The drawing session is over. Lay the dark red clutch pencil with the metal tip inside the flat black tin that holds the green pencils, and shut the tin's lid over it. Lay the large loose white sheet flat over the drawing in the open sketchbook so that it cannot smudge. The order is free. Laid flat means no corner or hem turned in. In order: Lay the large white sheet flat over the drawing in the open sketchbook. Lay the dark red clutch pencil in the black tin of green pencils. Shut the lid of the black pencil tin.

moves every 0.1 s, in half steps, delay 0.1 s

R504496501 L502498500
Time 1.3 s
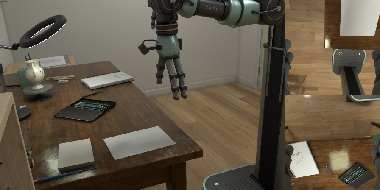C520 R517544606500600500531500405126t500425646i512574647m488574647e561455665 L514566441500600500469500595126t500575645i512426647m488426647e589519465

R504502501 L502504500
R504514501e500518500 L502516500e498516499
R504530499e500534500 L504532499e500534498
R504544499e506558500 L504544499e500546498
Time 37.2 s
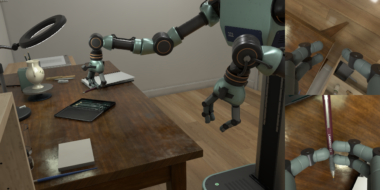C520 R436610582488599502422489562004t500487629i512508630m488508630e522563590 L548596437477594526561534429030t500524646i512477646m488477646e635571414

R538492414499438504500
R537492417500440506500
R539494418498440507500
R539494416497440505500
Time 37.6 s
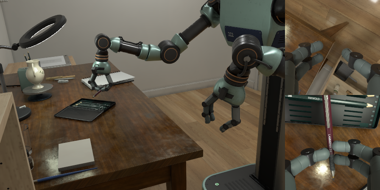C520 R444609564485599496404486524004t500487629i512508630m488508630e528571584 L548596437477594526561534429030t500524646i512477646m488477646e635571414

R539494416497440503500
R538492414495438503500
R537494417495438503500t500504498i500498499m500498500
R536496415495438503500
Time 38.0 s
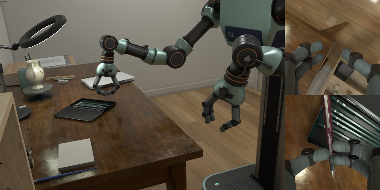C520 R452608546485598487403483482004t500487629i512507630m488508630e533575576 L548596437477594526561535429030t500524646i512477646m488477646e635571414

R534502415496440501500
R532508414496440501500
R529512417498440499500
R528518415499438496500
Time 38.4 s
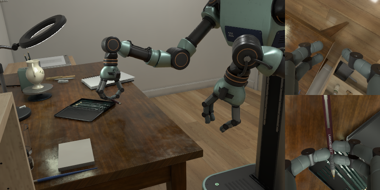C520 R459608529491597479419481444003t500488629i512508630m488508631e535575567 L548596437477594526561535429030t500524646i512477646m488477646e635571414

R525520418501442496500
R521518429500450498500
R519514444500462500500
R514508464500474500500
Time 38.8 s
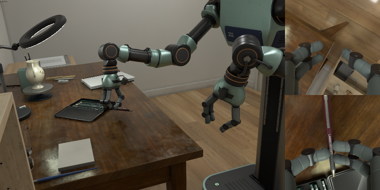C520 R464612511503597478448482416003t500488629i512508630m488508631e534568557 L548596437477594526561535429030t500524646i512477646m488477646e635571414

R508504482500486500500
hold
hold
hold
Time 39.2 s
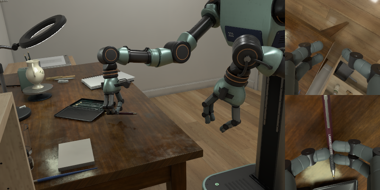C520 R466614506506598479459483410003t500488629i512508630m488508631e534565554 L548596437477594526561535429030t500524646i512477646m488477646e635571414

hold
Ri500498500m500497499
hold
R501498504
Rt500504497i500496498m500496498
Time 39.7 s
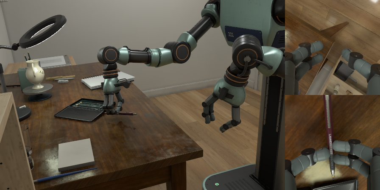C520 R466614506506597478459483411003t500488629i512508631m488508631e534565554 L548596437477594526561535429030t500524646i512477646m488477646e635571414

hold
hold
R495502505495498497500t500506497i500495498m500495498
R489508507491498496500
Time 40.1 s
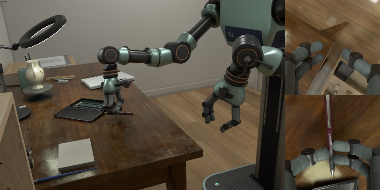C520 R466614506506597478459483411003t500488629i512508631m488508631e534565554 L548596437477594526561535429030t500524646i512477646m488477646e635571414

R486512510486498495500t500507496i500494497m500494497
R487512507484498496500
R484512510486498495500t500508495i500493496m500493496
R484510510486498495500
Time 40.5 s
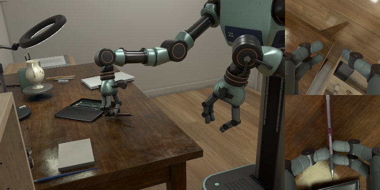C520 R463616507509595471459477412002t500488629i512508631m488507631e530563558 L548596437477594526561535429030t500524646i512477646m488477646e635571414

R483504513t500509494i500492496
R483500513494500500500
R481498513t500510493i500491495m500493496
R481498513499500502500
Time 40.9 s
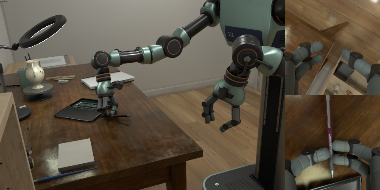C520 R459618509512593465460472413002t500488629i512507631m488507631e526559561 L548596437477594526561535429030t500524646i512477646m488477646e635571414

R485494508t500511493i500490494m500492496
R489492505501502504500
R492488502501502506500t500512492
R496488499502502508500i500490494m500491495
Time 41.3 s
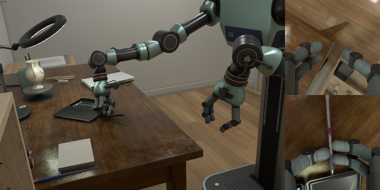C520 R455618510510593464460471413002t500488630i512507631m488507631e523553561 L548596437477594526561535429030t500524646i512477646m488477646e635571414

R494486493504502507500t500513491i500489494
R493486487504504509500
R491478482503504512500
R493472479501504512500
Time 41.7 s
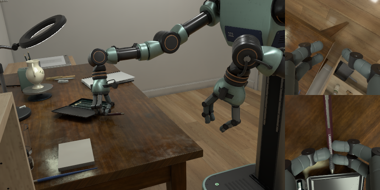C520 R453615509504594467460471413002t500488630i512507631m488506631e524554560 L548596437477594526561535429030t500524646i512477646m488477646e635571414

R493460481499502511500
R497452486497502511500
R502448501496502509500
R508452516499502504500
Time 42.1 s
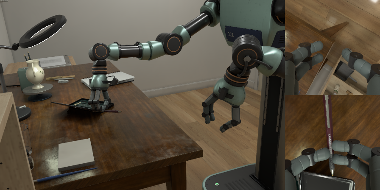C520 R451608504496594466460467414002t500488630i512507631m488506631e526557557 L548596437477594526561535429030t500524646i512477646m488477646e635571414

R513456528500502502500
R516464533500502502500
R517474535500500502500
R517478535500500502500
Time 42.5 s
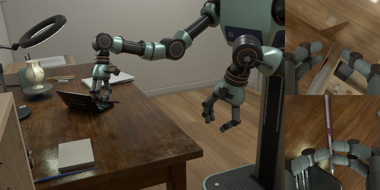C520 R453600509493594466460466415002t500488630i512507631m488506631e529563559 L548596437477594526561535429030t500524646i512477646m488477646e635571414

R516484531
R516488529
R513492528
R513494526
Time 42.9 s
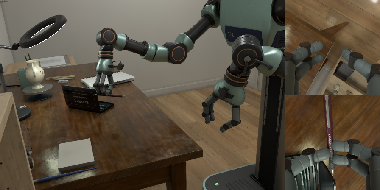C520 R456596515492594466460466415002t500488630i512507631m488506631e531568562 L548596437477594526561535429030t500524646i512477646m488477646e635571414

R512494524
R512494522
R508496515
R504498507
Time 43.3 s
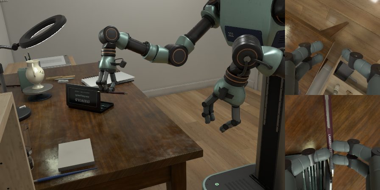C520 R458595519492594466460466415002t500488630i512507631m488506631e532571565 L548596437477594526561535429030t500524646i512477646m488477646e635571414

hold
hold
hold
hold
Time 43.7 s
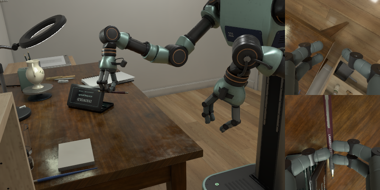C520 R459595520492594466460466415002t500488630i512507631m488506631e533571565 L548596437477594526561535429030t500524646i512477646m488477646e635571414

hold
hold
R515508509502502500500
R529520517502504500500
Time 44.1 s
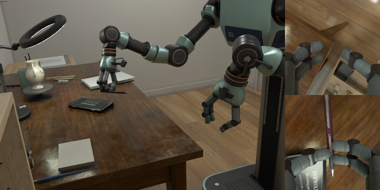C520 R459595520492594466460466415002t500488630i512507631m488506631e533571565 L548596437477594526561535429030t500524646i512477646m488477646e635571414

R546534528501506498500
R554540536501508498500
R553550540505508495500t500514490
R547552538507506496500
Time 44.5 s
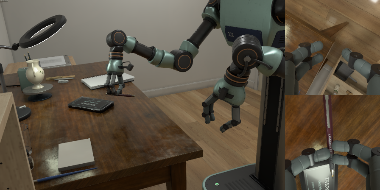C520 R466601525492594468456467416002t500488630i512507631m488506631e540579568 L548596437477594526561535429030t500524646i512477646m488477646e635571414

R528548530507504496500
R514544523507502496500
R502536518507502496500
R499526513508500498500
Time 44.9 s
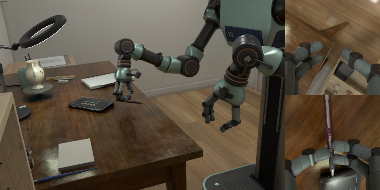C520 R473612531493596473453473416002t500488630i512507631m488507631e547586571 L548596437477594526561535429030t500524646i512477646m488477646e635571414

R500514508504500499500
hold
hold
hold
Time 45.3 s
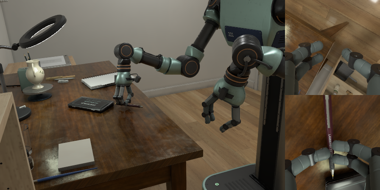C520 R473616533494597476452476415002t500488630i512507631m488507631e547586571 L548596437477594526561535429030t500524646i512477646m488477646e635571414

R499500504
R496502509
R496502509
hold
hold
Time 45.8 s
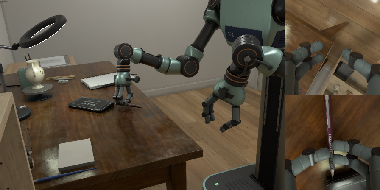C520 R472616534494597476452476415002t500488630i512507631m488507631e547586572 L548596437477594526561535429030t500524646i512477646m488477646e635571414

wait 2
R499498502
R495498505
R492498508
R492498508
